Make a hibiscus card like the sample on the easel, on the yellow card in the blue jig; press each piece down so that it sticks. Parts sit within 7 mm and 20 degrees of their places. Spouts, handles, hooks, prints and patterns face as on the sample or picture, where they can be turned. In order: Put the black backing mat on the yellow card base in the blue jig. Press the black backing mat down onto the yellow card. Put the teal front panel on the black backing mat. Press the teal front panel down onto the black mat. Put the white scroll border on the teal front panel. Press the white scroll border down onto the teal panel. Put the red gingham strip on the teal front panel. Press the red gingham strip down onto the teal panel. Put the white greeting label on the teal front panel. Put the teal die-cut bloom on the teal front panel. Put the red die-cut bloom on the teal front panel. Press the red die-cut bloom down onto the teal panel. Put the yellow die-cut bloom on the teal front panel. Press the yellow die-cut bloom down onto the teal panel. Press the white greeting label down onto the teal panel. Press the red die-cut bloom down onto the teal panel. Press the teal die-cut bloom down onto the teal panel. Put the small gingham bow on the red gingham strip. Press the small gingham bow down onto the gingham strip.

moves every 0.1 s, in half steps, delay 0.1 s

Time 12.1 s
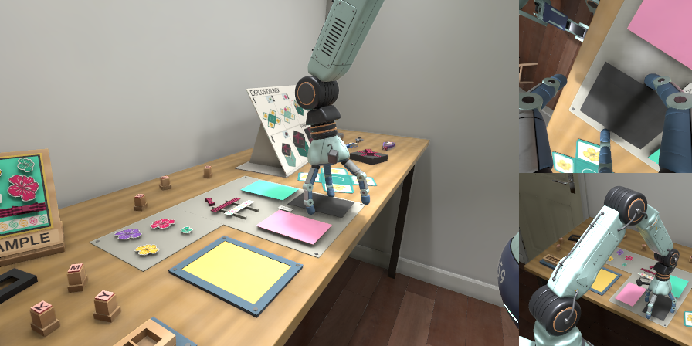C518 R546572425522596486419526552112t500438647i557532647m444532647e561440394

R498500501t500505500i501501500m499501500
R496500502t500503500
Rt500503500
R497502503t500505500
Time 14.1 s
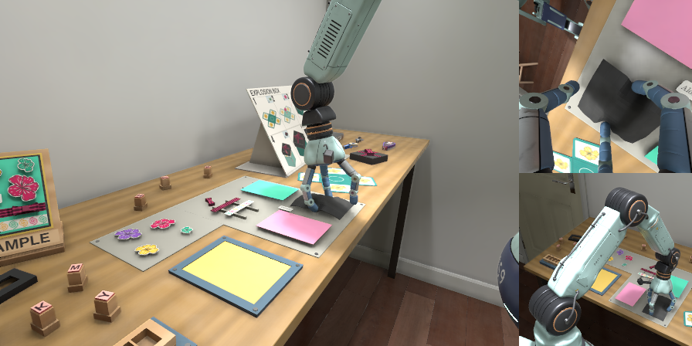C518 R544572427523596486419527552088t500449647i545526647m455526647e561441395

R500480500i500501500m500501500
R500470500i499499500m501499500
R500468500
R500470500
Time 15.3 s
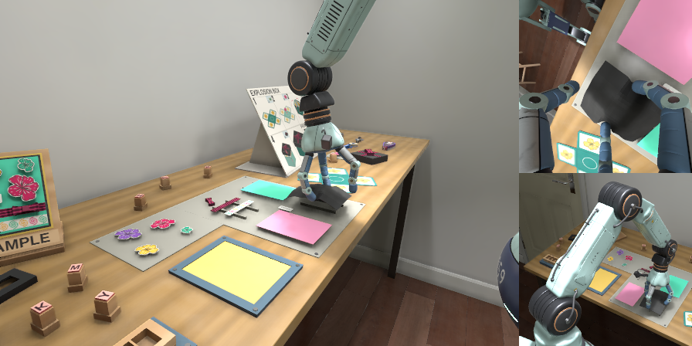C518 R540564420523596486419527552087t500449647i545526647m455526647e561435388

R446500421
R447500419
R446500417
R443500416
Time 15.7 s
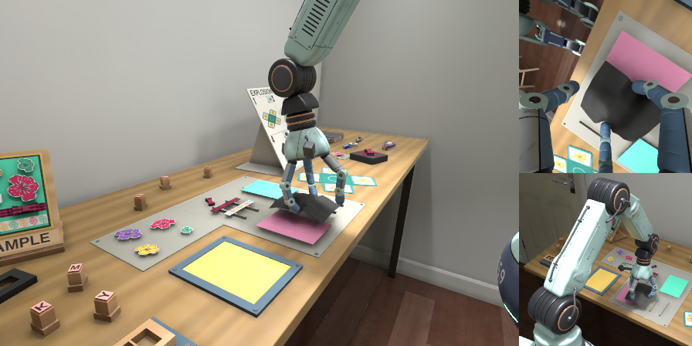C518 R528564402523596486419527552087t500449647i545526647m455526647e555434379

R444500418
R444500418
R445500419498502501500
R445500419
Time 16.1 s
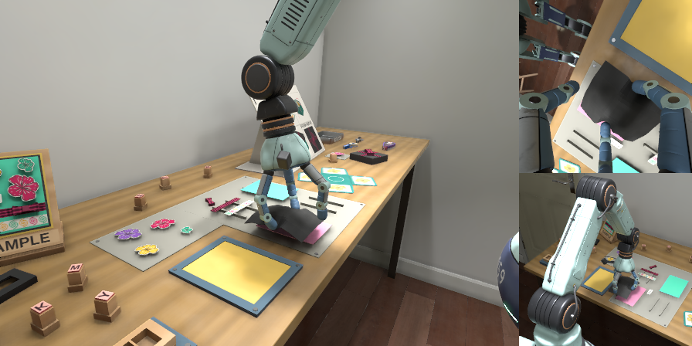C518 R515564384523596486419527553087t500449647i545526647m455526647e549435370

R442500418
R442502418500500500500
R447504423
R454506431
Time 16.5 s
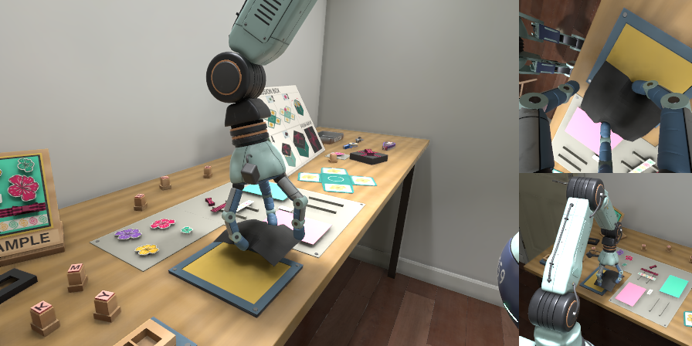C518 R503564367523596486419527553087t500449647i545526647m455526647e543438361

R468514453
R483520477
R494516492
hold
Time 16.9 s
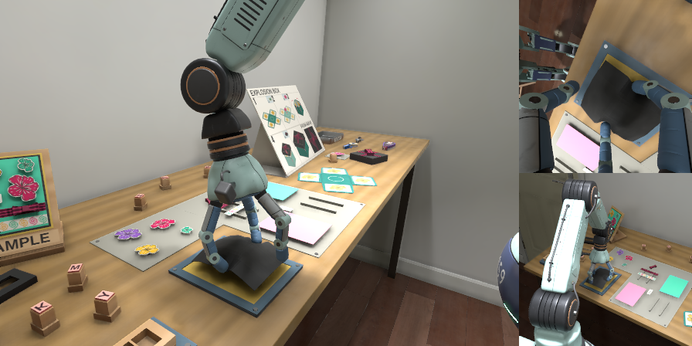C518 R498568360523596486419527553087t500449647i545526647m455526647e539441357

R500500500
hold
R500502500
R497508499
R497514497
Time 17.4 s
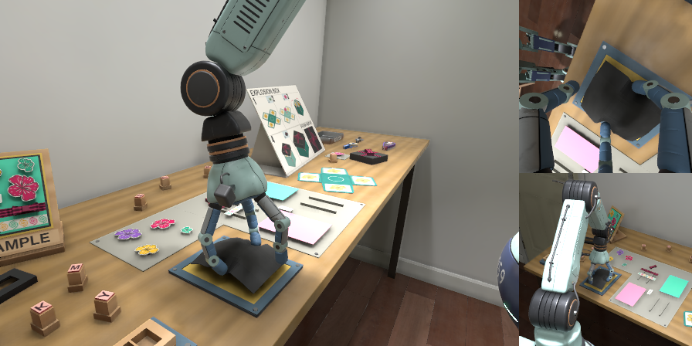C518 R498568360523596485419527553087t500449647i545526647m455526647e539442357

R498516496
R499516498
hold
hold
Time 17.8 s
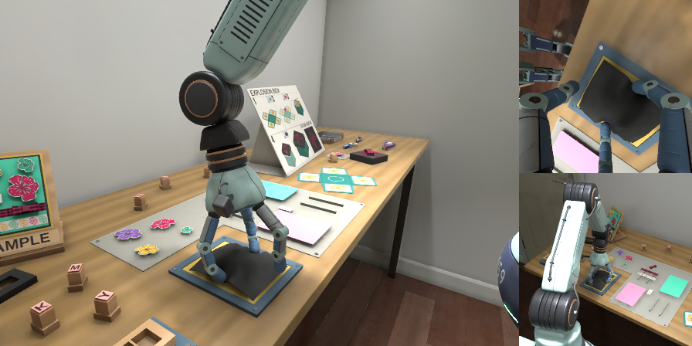C518 R498571359523596485419527553087t500449647i545526647m455526647e538444357

hold
R502500499t500494500i505503500m495503500
Rt500482500i515509500m485509500
R502500499t500480500i520512500m483510500
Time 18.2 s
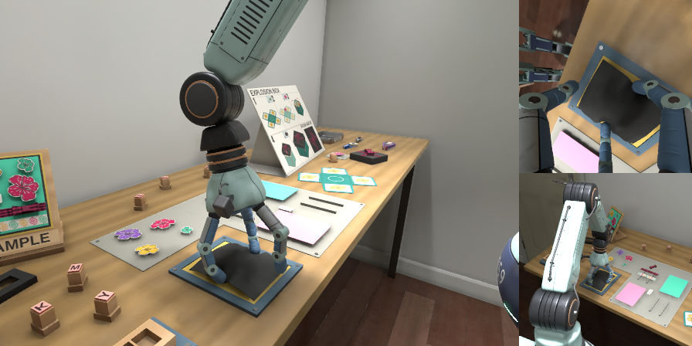C518 R498571359523596485419527553097t500443647i548528647m451528647e538443357

R504500498i520512498m485509499
Ri516510497m487507498
R501504497i517509496m494503499
R502502495m499500500
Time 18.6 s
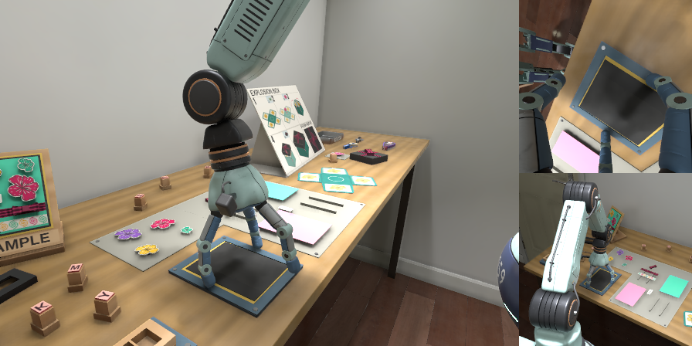C518 R499571359522596485419527553133t500428647i567539645m436537646e538443357

Ri500499500m502499501
R504500498i493496502
Ri492495502m503499501
R504500498m503499500
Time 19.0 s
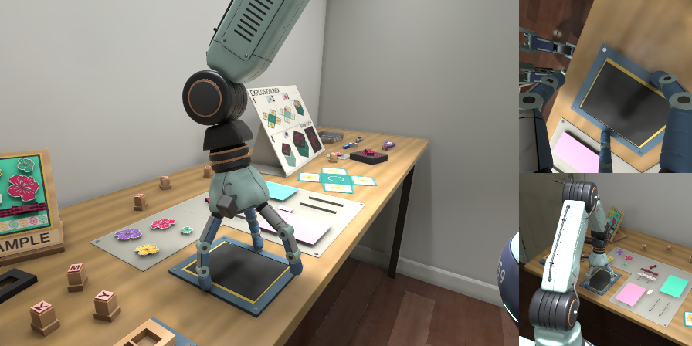C518 R499571358523596486419527553131t500428647i566538646m437536647e538442357

Ri496498501m503499500
R504500498i497499501
R504498498i497499501m500499500
R502490499m499500500
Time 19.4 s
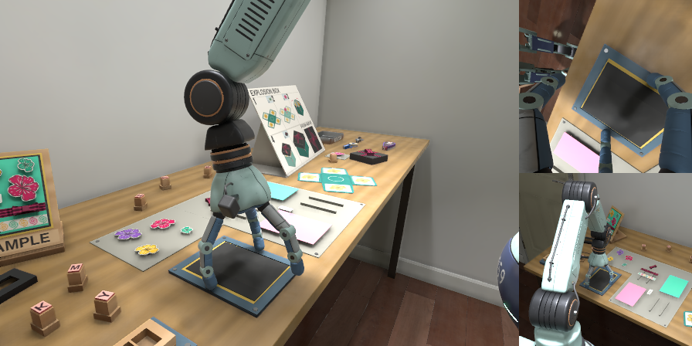C518 R500570358522596485419527553127t500428647i562536647m439535647e539442357

R500484500i499500500
R500488500
Ri501500500
hold
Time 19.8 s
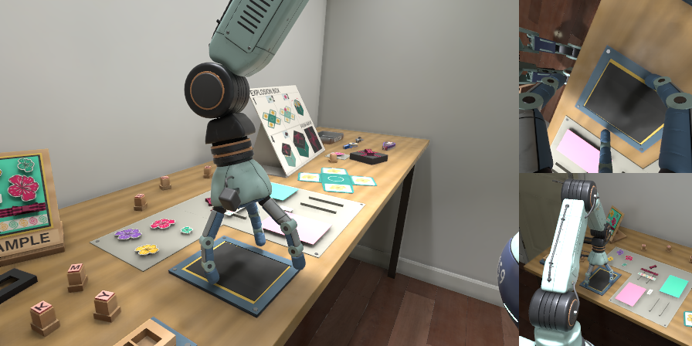C518 R500568358523596485419527553127t500428647i562536647m438535647e540440357

hold
R498500501501500502500t500512500i490494500m510494500
R495502502502500505500
R493502503503500507500t500511500i491495500m510494500
R495502502502500505500t500505500i491495500m510494500
R495502504504500505500t500503500i490495500m510494500
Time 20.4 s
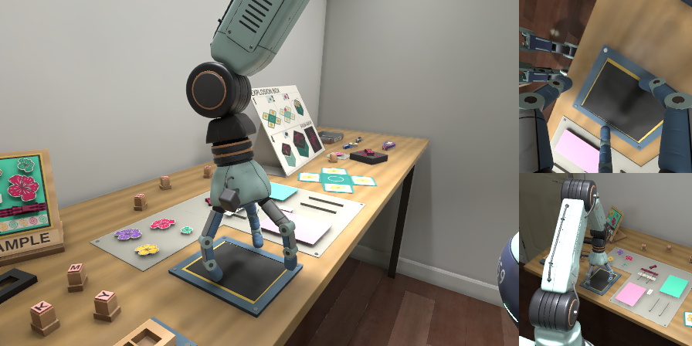C518 R499569359519597487418523553104t500440647i552530647m448530647e540440356

R493504505505500507500t500504500i490495500m510494500
R492504506506502508500t500506500i491495500m504498500
R492504506506502508500t500508500i496497500m504498500
R491504504507500510500t500509500i496498500m503498500
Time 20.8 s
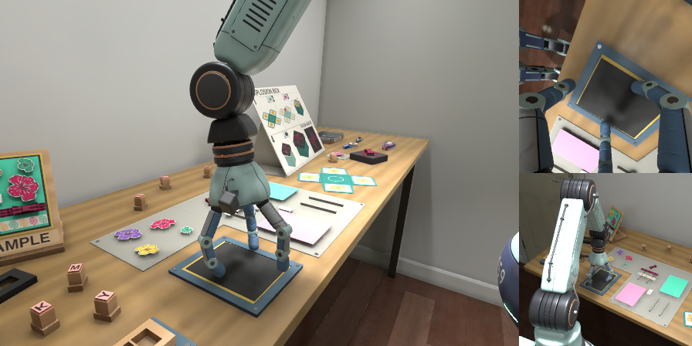C518 R497569360514599491418517555085t500446647i541524647m458524647e541439356

R491504504507500510500t500504500i500499500m501500500
R492504506507500510500i493496499m507496499
R490504507506500508500t500503500i499499500m501499500
R492504506505500507500t500504499i496498499m504498499
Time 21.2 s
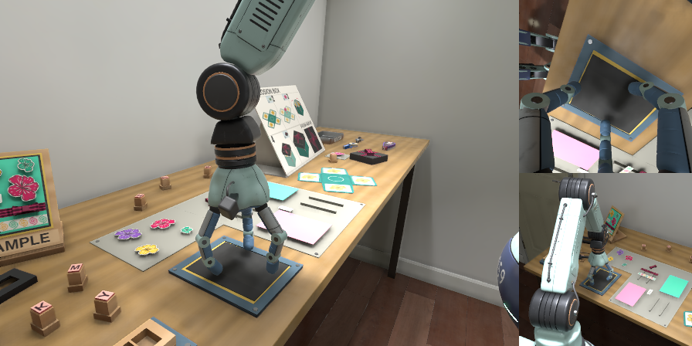C518 R495570361507600495417508555075t500451647i538522647m462522646e541438355

R495504502503500507500i502501500m498501500
R495504502503502507500t500501500
R497502503504502505500
R495502504504500505500
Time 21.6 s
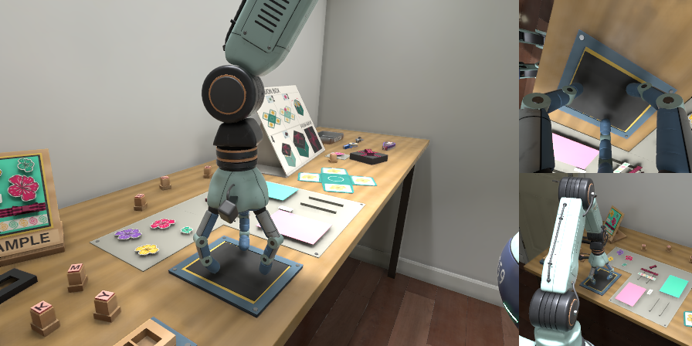C518 R493571362502600498417503556073t500455646i538522646m462522646e542437355

R495504502
R498508501501500502500
R500512500501500502500
R500510500
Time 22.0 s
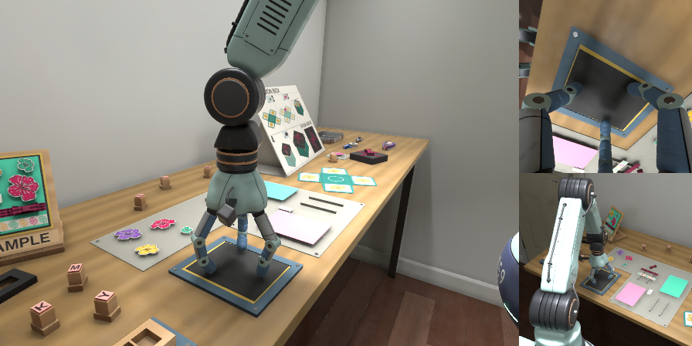C518 R493572362500600500417500556074t500455647i539522647m461522646e541438355

R500506500
R500506500
hold
Rm500501501
Rt500501500i501501501
R500504500t500494500i507505501m495504501
R500496500t500480499i519512500m482512500
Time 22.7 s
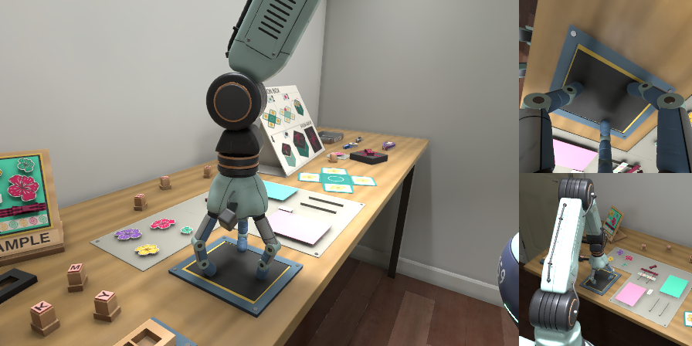C518 R492573362499600500417499556074t500455647i538522646m461522646e541438355

R501486502500502500500t500478499i527516498m474516499
R500476511499512503500t500484500i519511499m481511499
R502474525496522506500i506503499m493503499
R505482552497524503500i498499500m501499500
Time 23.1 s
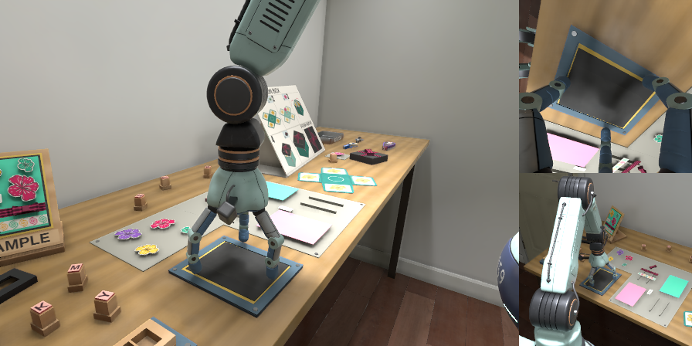C518 R493569365497600499422498563124t500432647i562536646m438536646e544435356

R506492578498526501500m503498500
R506500593500526500500
R509502599500526500500
R510500598500526500500i499499501
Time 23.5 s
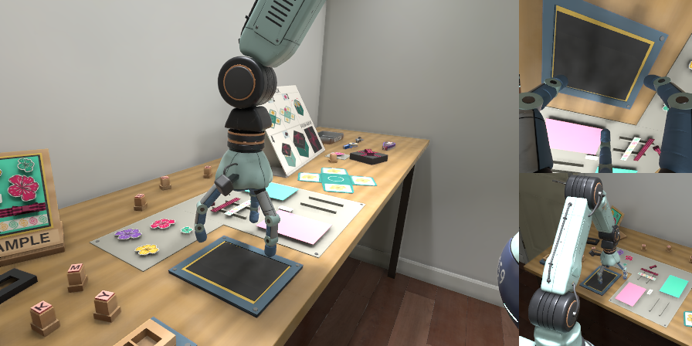C518 R494568381496600499434498575120t500432647i559534646m441534646e546436366

R509500599502526499500
R507502602502526499500
R509502599500526500500
R507500600501526502500
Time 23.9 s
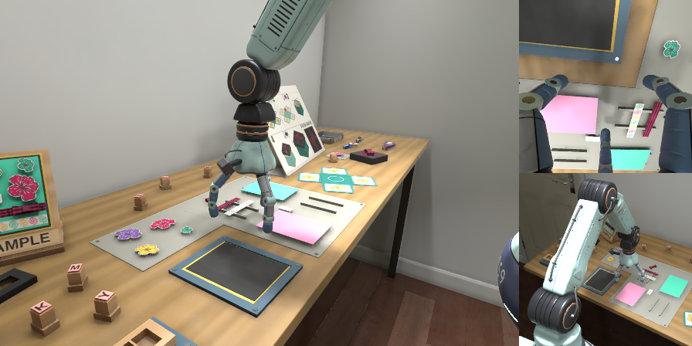C518 R496568403496600499450499587119t500432647i558534647m441534646e548440377

R507502600503526501500
R507502602502526499500
R509502599502526499500
R509500601502526499500
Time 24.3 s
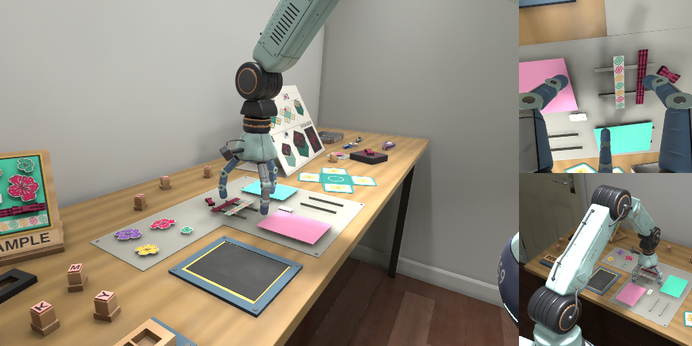C518 R498568425496600500468499595119t500432647i558534647m441534646e549446387

R509500599500526500500
R507502595501526502500
R506502587503526501500
R504500564502526499500
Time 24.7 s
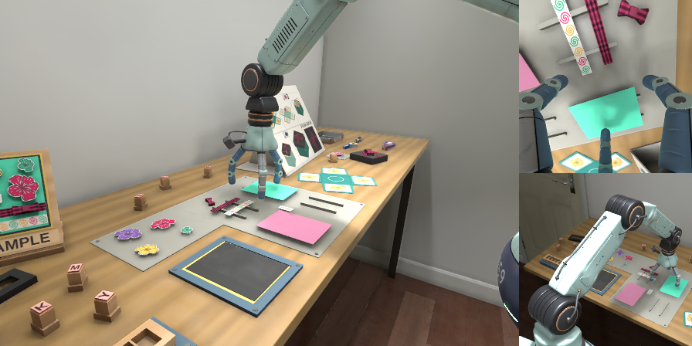C518 R500568446496600501488499599119t500432647i558534647m441534646e551455397

R503500542500524500500
R503500523500514500500
hold
hold
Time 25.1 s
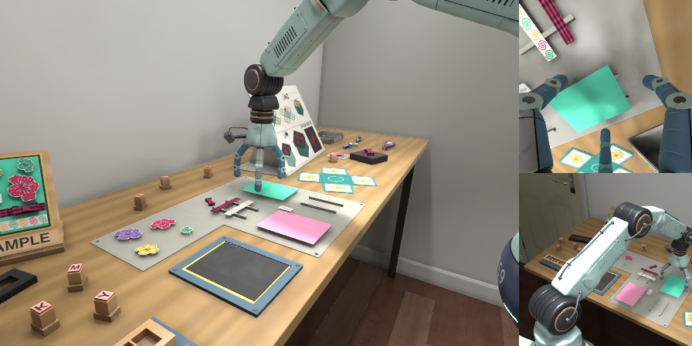C518 R501568455497600501501499600119t500432647i558534647m441534646e552459400

hold
hold
R500512500503502501500
R501524502
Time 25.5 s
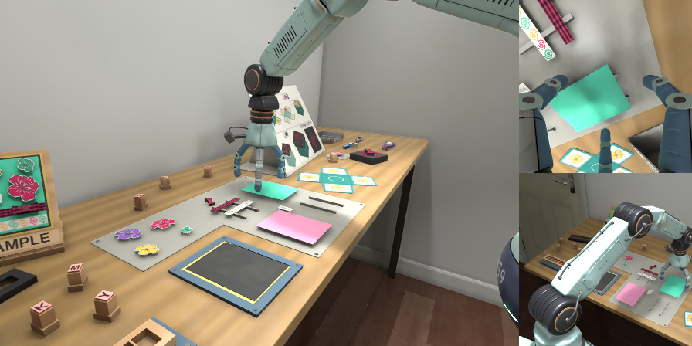C518 R501569455497600502501498600119t500432647i558534647m441534646e552459400

R503528501
R501524502
R500514500
hold
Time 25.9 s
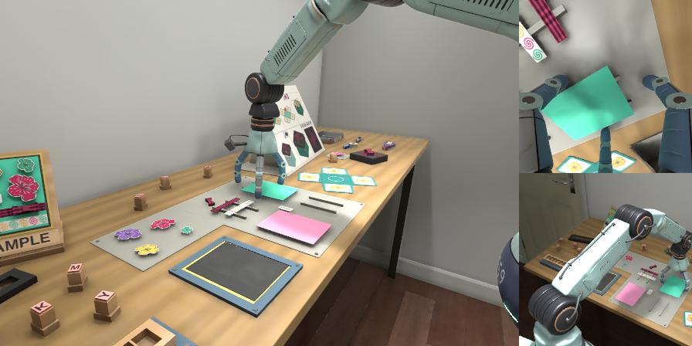C518 R501574455496600503502497600120t500432647i558534647m441534646e551461400

hold
R502502499t500505500i497498500m506497501
R503500497
R503500497i497498500
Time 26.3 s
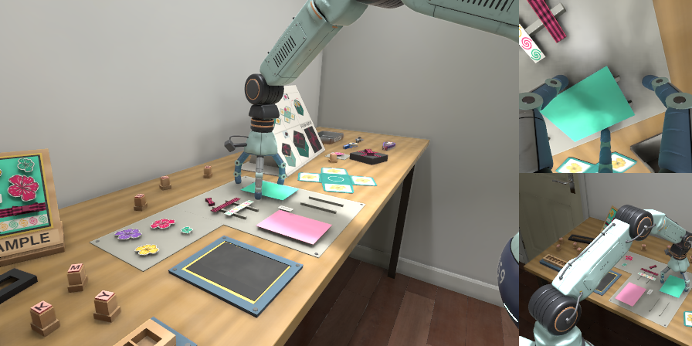C518 R501574455497600503502498600115t500435647i556532647m443533646e551461400

R504502498i497498500
R502502499t500502500i497498500
Rt500498500i499500500m501499500
Rt500500501i498499500m503497500
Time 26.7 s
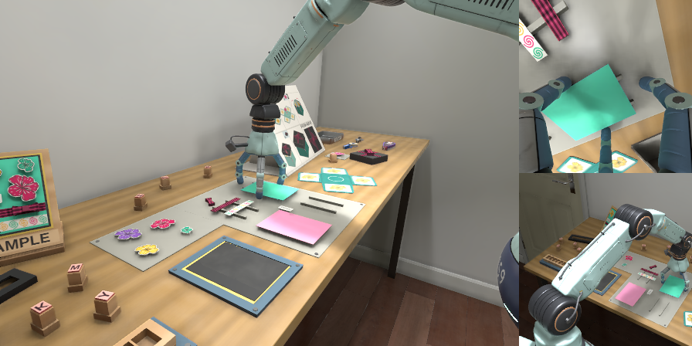C518 R502574454497600503502497600110t500437647i554531647m445533647e551461400

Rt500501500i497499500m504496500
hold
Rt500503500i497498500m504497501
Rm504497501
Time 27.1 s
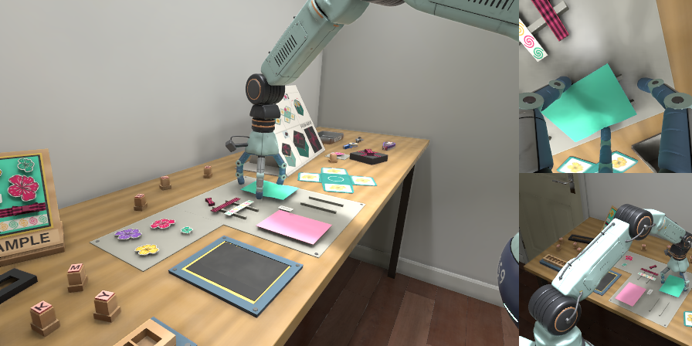C518 R502574454497600503502497600106t500437647i551530647m447531646e551461400

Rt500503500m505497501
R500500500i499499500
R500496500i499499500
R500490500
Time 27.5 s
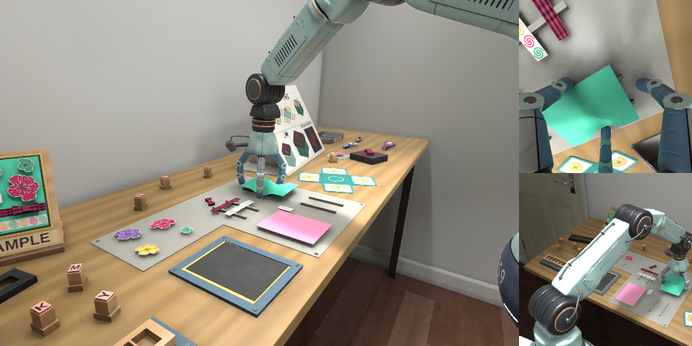C518 R502573454497600503502497600101t500440647i550528647m450530647e551460400

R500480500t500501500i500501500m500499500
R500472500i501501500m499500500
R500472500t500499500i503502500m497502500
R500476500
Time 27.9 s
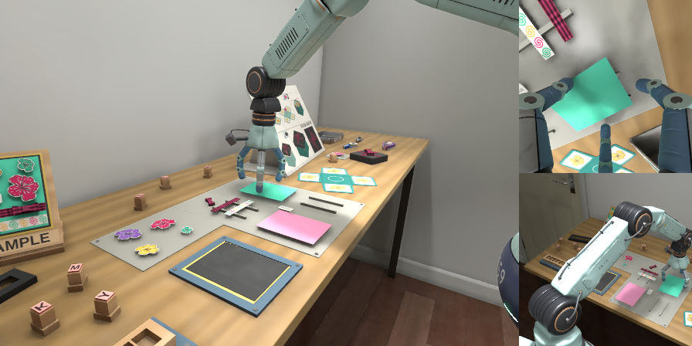C518 R502568454496600503502497600101t500440647i550529647m450529647e552457399

R500486500
hold
hold
R498504501t500495500i505503500m495503500
R496508502t500493500i506504500m493503500
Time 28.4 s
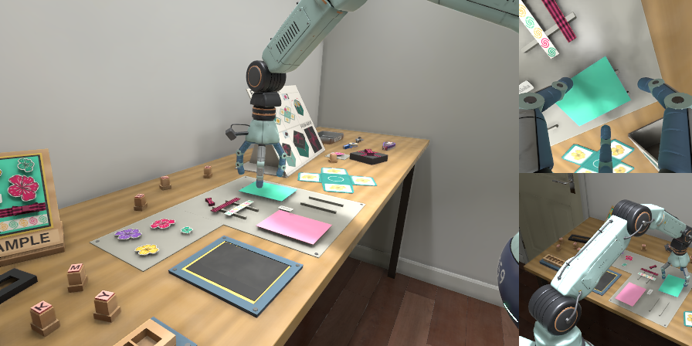C518 R502566454496600503502497600105t500439647i552530647m448530647e553456399

R496510502i506503500
R499508503
hold
R500502500
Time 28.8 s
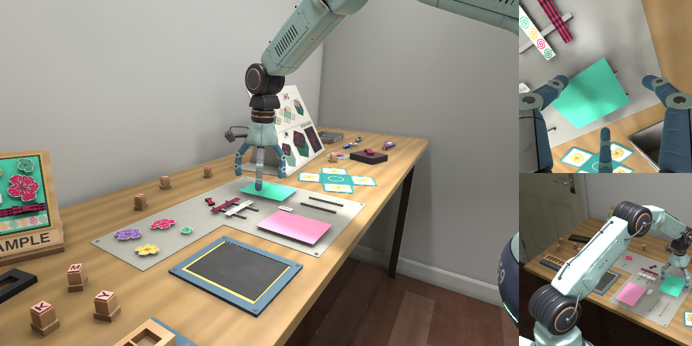C518 R501568455496600503502498600118t500433647i558534647m442533647e552458399

hold
hold
R494512496500498500500
R490524491499496498500
R492528492499496498500
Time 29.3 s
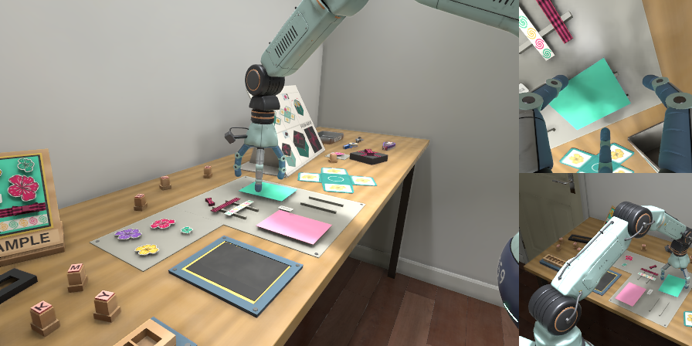C518 R500570454497600502501498600119t500433647i558534647m442533647e551460399

R498524496
R500514500
R500504500
hold
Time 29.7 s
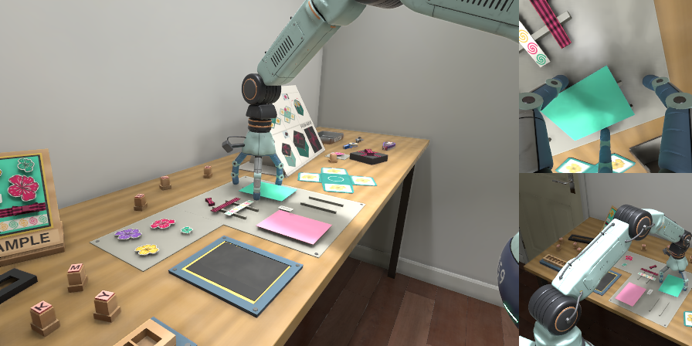C518 R500574453497600502500498600119t500433647i558534647m441533647e550462400

Rm500501500
Rt500506500i497498500m504499500
R502502499
R504500498t500505500i497498500
R504500498501500502500i496498500m504498500
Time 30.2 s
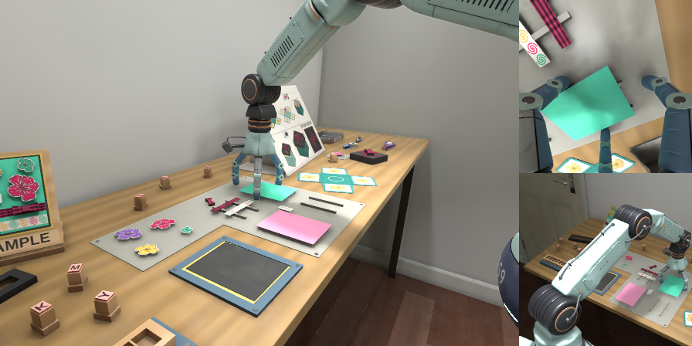C518 R500574453497600502500498600112t500437647i556532647m443533647e550461400

R504500498m504497500
Rt500501500
Rt500499500i498499500
hold
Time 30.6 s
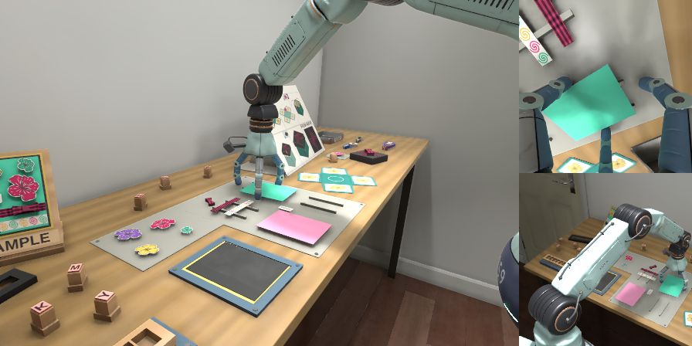C518 R500574453497600503500497600109t500438647i553531647m446532646e551460399

Rt500502500i497498500m503497500
Rt500503500
Rt500504500
Rt500504500i498499500
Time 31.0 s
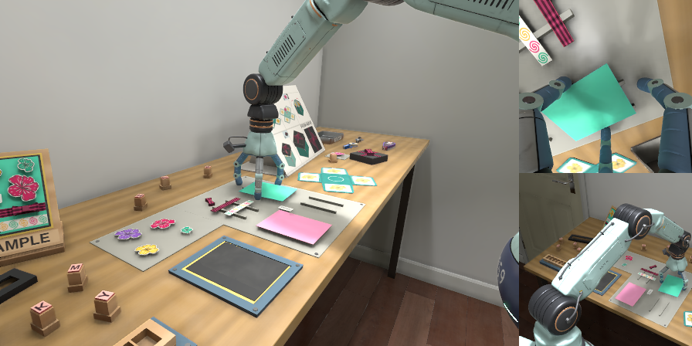C518 R500574453497600503500497600105t500438647i551529647m447531646e551460399

Rt500503500i498499500m503498501
hold
R500494500t500501500
R500488500m502498500
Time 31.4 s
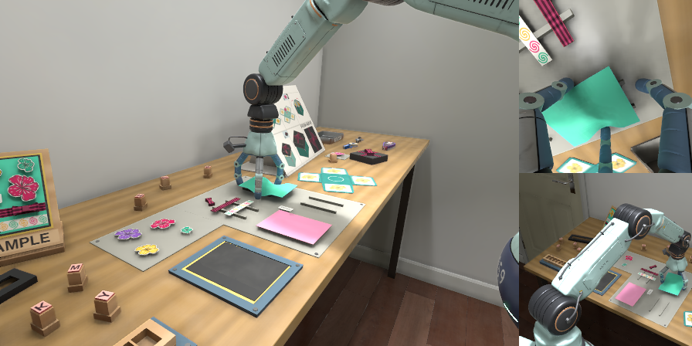C518 R500573453497600503500497600101t500441647i549528647m448530647e551460399

R500480500
R502474499
R500472500t500501500
R500476500
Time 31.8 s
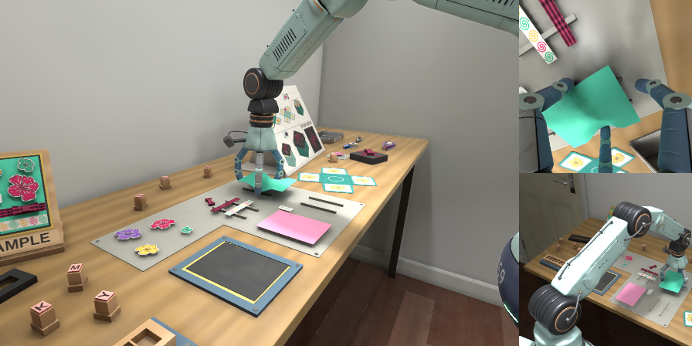C518 R500568453497600503500497600100t500441647i549528647m449529647e552457398

R500486500
hold
hold
hold
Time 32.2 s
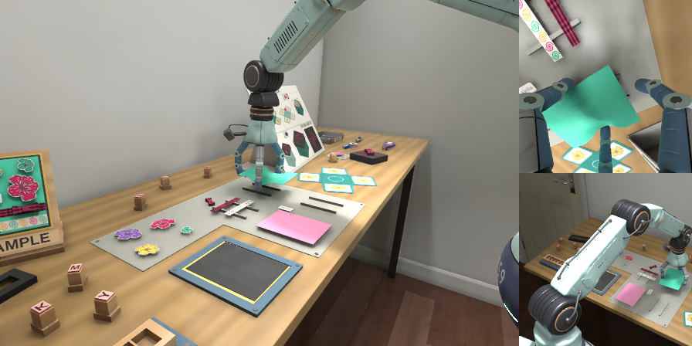C518 R501566453497600503500497600100t500441647i549528647m449529647e552456398

R496500480
R492500458500502500500
R489498431
R487500410499502498500
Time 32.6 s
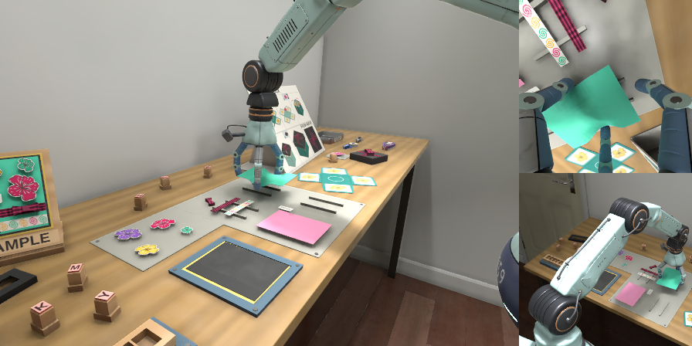C518 R499566444497600503501497600100t500441647i549528647m449529647e551452394

R484500400
R485500395500502500500
R485500397
R483500396498502501500
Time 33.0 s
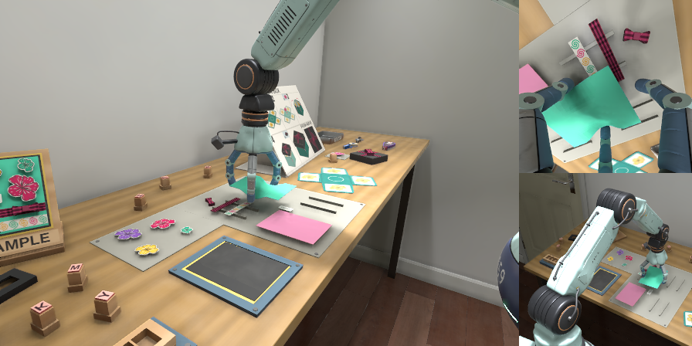C518 R496566425497600503502497600100t500441647i549528647m449529647e548444383

R482500394
R483498396500502500500
R485500395499502498500
R485500397497502499500
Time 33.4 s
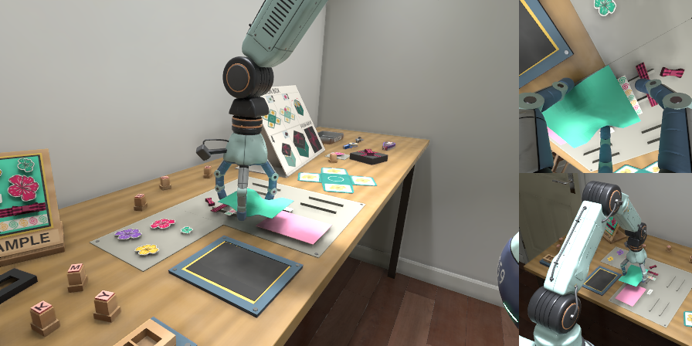C518 R492566402497600503504497600100t500441647i549528647m449529647e546439371

R484500398498502501500
R484500398500502500500
R484502400
R485504411
